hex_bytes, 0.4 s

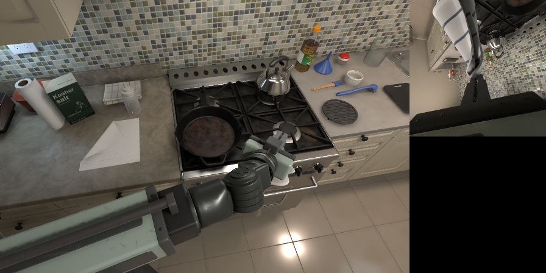R 198 503 368, 51 40 76, -83 0 56, 4. Camera 1857, -1 80 60, 100 1 0

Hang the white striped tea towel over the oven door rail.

81379E7D380E7FF809FFF
